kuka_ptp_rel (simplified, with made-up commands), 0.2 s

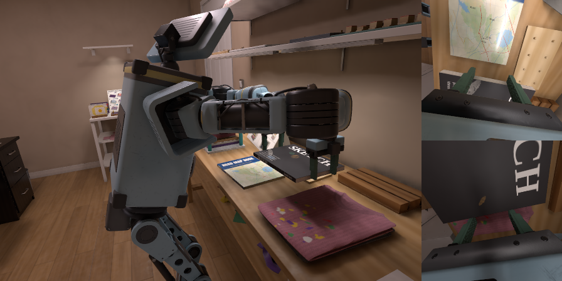R joints 123 64 -113 107 92 -81 -45, 451 -372 162, -1 -4 -100, 100 -6 -1, 70. L joints 103 -3 -88 74 84 -93 -16, 467 -83 161, 1 4 -100, 100 -6 1, 70. Torso joints 472. Base. Camera -155 -890 535, 36 88 -31, 91 -40 -7

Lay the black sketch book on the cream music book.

R: PTP_REL {A1 -0.10, A2 -0.04, A3 -0.02, A4 -0.28, A5 0.05, A6 0.08, A7 -0.25}
L: PTP_REL {A1 -0.02, A2 -0.23, A3 -0.04, A4 -0.46, A5 0.00, A6 0.01, A7 -0.22}
L: GRIP(70.5)
SET_base({forward 1.1, left 30.5, turn_left 1.98})
